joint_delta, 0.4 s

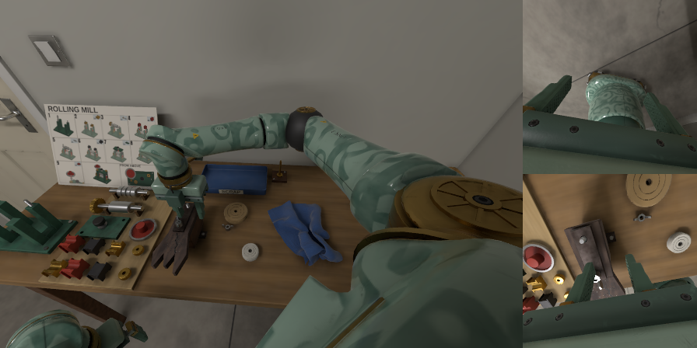R joints 85 36 -84 99 -135 110 -103, 486 -162 945, -1 0 -100, -77 -64 0, 47. L joints 13 -6 -16 105 56 -147 75, 391 128 779, 0 0 -100, 0 -100 0, 110. Torso joints 331. Base. Head -46 42. Camera 127 -61 1374, 52 -53 -67, -72 -70 0

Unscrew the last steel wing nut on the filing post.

R495460509474486508488501 L500499501501501497500500 B500500500
